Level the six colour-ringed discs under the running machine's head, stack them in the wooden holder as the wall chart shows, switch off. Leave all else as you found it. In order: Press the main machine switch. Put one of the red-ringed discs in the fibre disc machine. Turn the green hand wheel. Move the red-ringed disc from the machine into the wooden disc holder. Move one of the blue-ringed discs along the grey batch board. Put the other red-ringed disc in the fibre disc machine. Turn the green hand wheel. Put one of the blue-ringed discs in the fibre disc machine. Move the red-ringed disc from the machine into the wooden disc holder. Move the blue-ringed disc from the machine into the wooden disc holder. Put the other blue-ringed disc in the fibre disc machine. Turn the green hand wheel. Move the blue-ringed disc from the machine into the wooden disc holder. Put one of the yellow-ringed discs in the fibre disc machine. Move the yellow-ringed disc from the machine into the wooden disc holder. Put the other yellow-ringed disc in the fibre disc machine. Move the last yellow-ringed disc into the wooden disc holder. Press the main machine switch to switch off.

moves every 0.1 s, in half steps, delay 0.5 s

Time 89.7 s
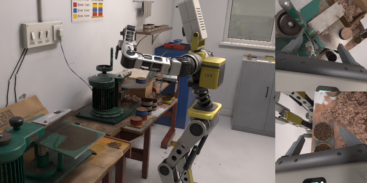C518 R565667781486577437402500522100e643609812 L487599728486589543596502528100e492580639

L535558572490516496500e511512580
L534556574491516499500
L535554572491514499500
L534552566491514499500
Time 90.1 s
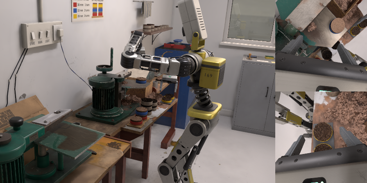C518 R565667781486577437402500522100e643609812 L501611739493593535599502514100e492583652

L519532541494508498500
L506510513
hold
hold
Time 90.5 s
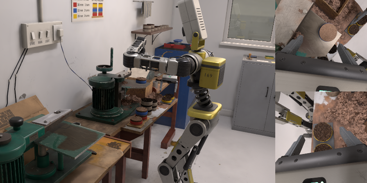C518 R565667781486577437402500522100e644609812 L509624755499596528600501503100e495586670

hold
hold
hold
hold
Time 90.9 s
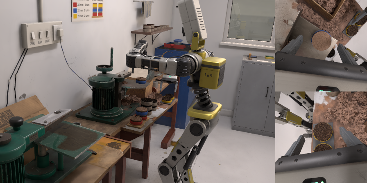C518 R565667781486577437402500522100e644609812 L512628760500597525600500499100e498588676

hold
hold
hold
hold
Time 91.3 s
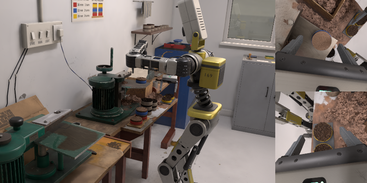C518 R565667782486577437402500522100e644609812 L512628760500597526600500499100e498588676

hold
hold
hold
hold
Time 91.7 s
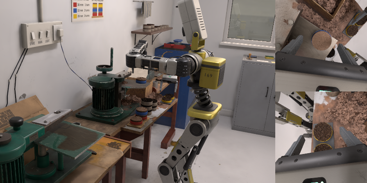C518 R565667782486577437402500522100e644609812 L512628760500597526600500499100e498588676

hold
hold
hold
hold
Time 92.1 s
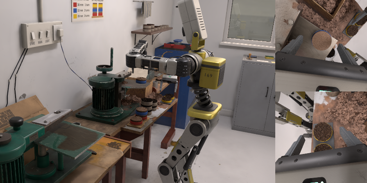C518 R565667782486577437402500522100e644609812 L512628760500597526600500499100e498588676

hold
R499504497 L500504500
R498526489 L504526498
R496550481 L508548495
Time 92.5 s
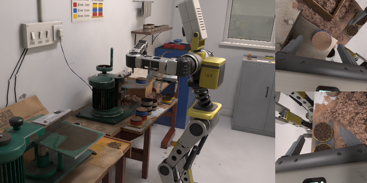C518 R565667782486577437402500522100e644609812 L512628760500597526600500499100e498588676

R494558480 L507556497
R496552481 L504552498
R497538486 L501538498
R498526492 L500524500
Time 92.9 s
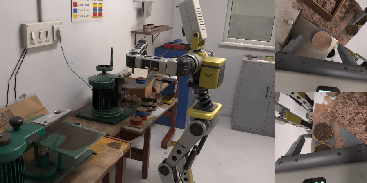C518 R565669780486577437402500522100e643611811 L512630760500597526600500499100e497589676

R499514494 L500512500
L500504500
hold
R500498500500500500470 L500500500500500500471
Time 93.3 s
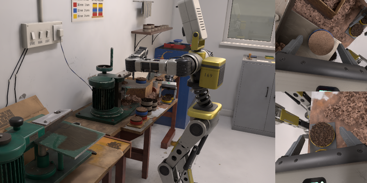C518 R564680776486577437402500522100e641618809 L513641759500597526600500499100e497595675

hold
hold
hold
R500498500 L500496500
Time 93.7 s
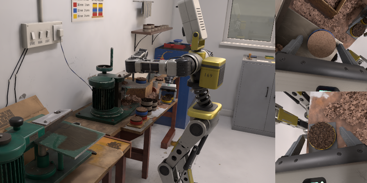C518 R564682776486577437402500522100e641619809 L513643759500597526600500499100e497596675

R500486500500502500494 L500484496500502500494e496482495
R500470500e504478509 L499472483500506500500e492480483
R497442501 L497468448500512500500e482486453
R489416498 L497474415500520500500
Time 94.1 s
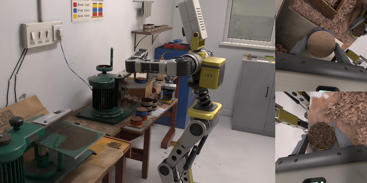C518 R564682776486577437402500522074e641619809 L513643759500597526600500499075e497596675

R481406493 L496488395500524500500
R473406490 L498500392500526500500
R469410490 L498508392498526499500
R465412487 L496508391498526499500
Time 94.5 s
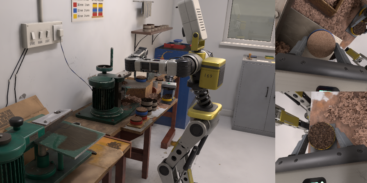C518 R564675776485577438403500523074e642614811 L513638754501597526600500494074e495592670

R461414487 L495510392498526499500
R456418484 L497514394498524499500e518502390
R439438480 L497520394498522499500e528502390
R423460475 L497524394500520500500e539504390
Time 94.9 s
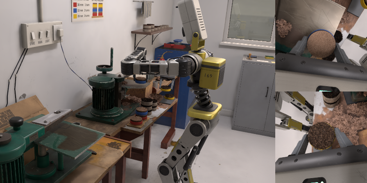C518 R558654774485577438403500523074e639611813 L512637731506597525597501476074e492594647

R412482470 L494524394500520500500e549502389
R409498471 L496524395498520499500e557496396
R409506471 L496530398498520499500e564492403
R408508470 L497540404498522499500
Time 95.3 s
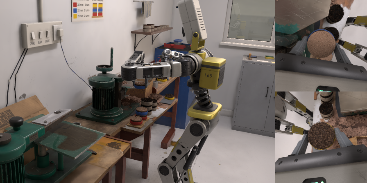C518 R548637771486577438403500523074e625615814 L511640707511597524591500458074e495595623

R409508468 L497562420500524500500
R416506472 L497576441500526500500
R447504483 L499550468499516502500
R482504495 L501516491499506502500
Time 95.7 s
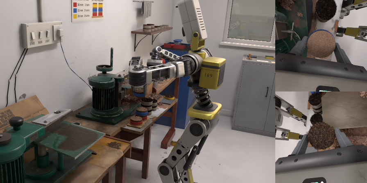C518 R528635764486577437402500522074e602620810 L510645684514597522584500445074e508595600

R501502503499500502500
hold
hold
hold
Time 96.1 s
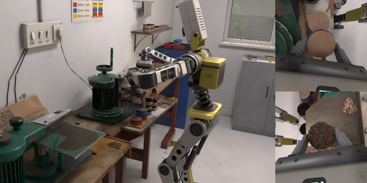C518 R511636758486577438402501522074e586620804 L509658670518596519574500432074e517595591

hold
hold
hold
hold
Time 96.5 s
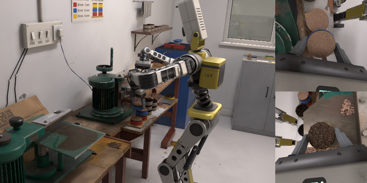C518 R511637758486577437402500522074e586620804 L510659670517597519573500432074e517595591

hold
hold
hold
hold
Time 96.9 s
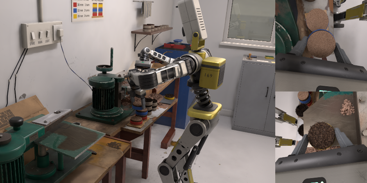C518 R511637758486576437402500522074e586620804 L510658671517597519573500432074e517595591

hold
hold
hold
hold
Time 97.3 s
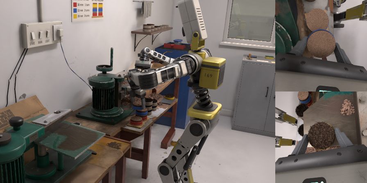C518 R512637758486576437402500522074e586620804 L510658671517597519573500432074e517595591

hold
hold
hold
hold
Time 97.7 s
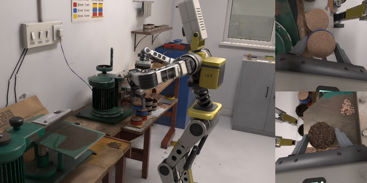C518 R512637758486576437402500522074e586620804 L510658671517597519573500432074e517595591

hold
R500506500 L492508476
R500512500 L483518456
R500514500 L488532466
